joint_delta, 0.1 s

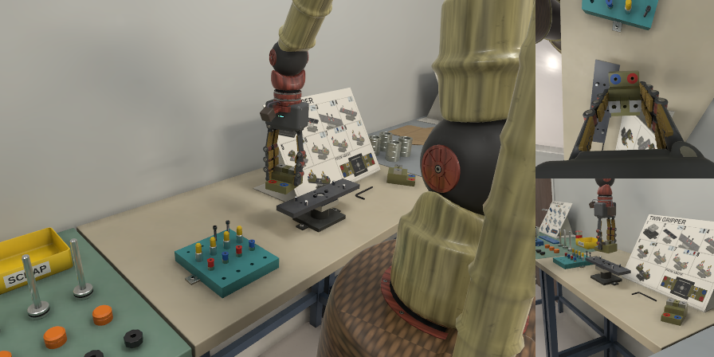R joints 30 9 34 96 1 40 54, 486 -263 135, 1 0 -100, 100 9 1, 57. Torso joints 262. Camera -35 507 504, 55 -74 -38, -80 -60 1

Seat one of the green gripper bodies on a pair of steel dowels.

R507455503543492504613491
